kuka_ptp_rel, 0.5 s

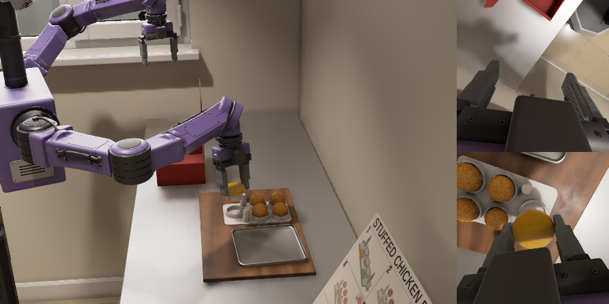R joints 90 58 92 91 -57 -117 151, 551 -349 98, 2 -12 -99, -98 -18 0, 58. L joints 131 38 71 81 -13 -129 2, 522 211 327, 0 0 -100, -100 -7 0, 94. Torso joints 735. Base. Camera -20 -1754 880, 34 85 -41, 92 -38 -3

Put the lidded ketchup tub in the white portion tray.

R: PTP_REL {A1 0.04, A2 -0.17, A3 -0.25, A4 -0.11, A5 -0.12, A6 0.20, A7 0.38}
R: GRIP(56.0)
L: PTP_REL {A1 -0.04, A2 -0.01, A3 0.00, A4 -0.07, A5 -0.01, A6 -0.01, A7 -0.05}
